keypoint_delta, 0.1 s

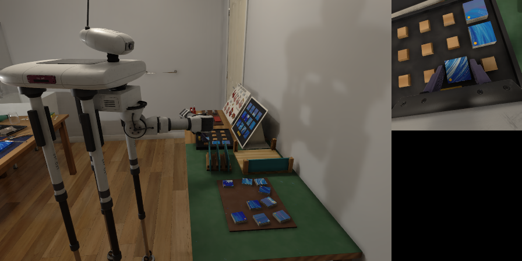R 59 691 1546, 62 78 1, 2 0 -100, 57. Base. Camera 725, -1 38 93, 100 2 0

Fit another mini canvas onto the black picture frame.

R500494500500500507500500493 B500500500
